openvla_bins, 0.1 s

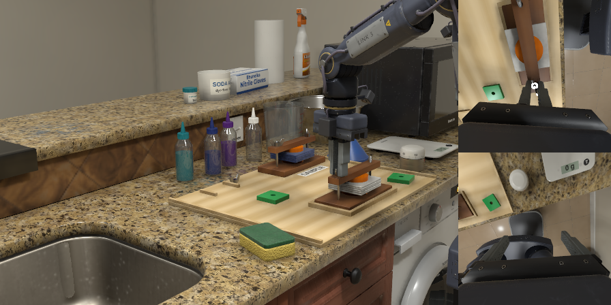R 589 -143 1425, 2 97 24, 79 -17 59, 110. L 229 35 1236, 3 97 25, 57 19 -80, 13. Base. Camera 1347, -2 -97 -24

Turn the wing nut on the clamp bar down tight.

128 128 128 128 128 128 255 128 128 129 129 167 138 0 128 128 128
